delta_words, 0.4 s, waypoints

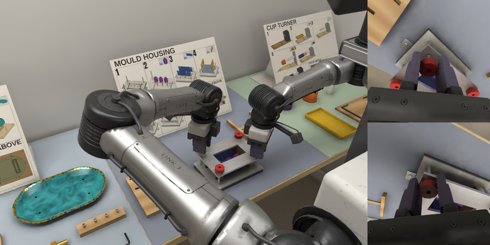R 217 610 696, 1 100 1, -45 1 -89, 26. L 49 597 705, -1 100 0, 44 0 90, 27. Base. Camera 693, -1 59 81, 100 1 0

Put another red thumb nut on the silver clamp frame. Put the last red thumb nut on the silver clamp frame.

R down 2 tipaway 0 close 26 L down 13 close 26
